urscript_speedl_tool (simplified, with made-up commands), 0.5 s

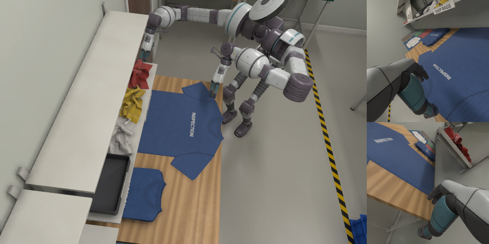R -173 1289 1463, -18 98 2, -28 -3 -96, 87, tips 22 7 153, 30 117 155, 6 111 154. L 276 1236 1151, 0 100 0, 33 0 94, 87, tips 21 -5 153, 30 -112 155, 6 -113 154. Base. Camera 2194, 5 81 58, 100 -7 0

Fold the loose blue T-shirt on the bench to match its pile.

right: speedl(in_tool([0.003, 0.174, 0.086, -0.01, -0.09, -0.20]), a=5)
right: rq_move(77)
right: set_thumb([0.000, -0.018, -0.003])
right: set_index([0.001, -0.003, -0.002])
right: set_middle([0.000, 0.002, 0.000])
left: speedl(in_tool([-0.044, -0.022, 0.133, 0.01, -0.01, -0.21]), a=5)
left: rq_move(77)
left: set_thumb([0.000, 0.003, -0.001])
left: set_index([0.000, 0.004, 0.000])
left: set_middle([0.000, 0.009, 0.000])
set_base([0.000, 0.000, 0.000])
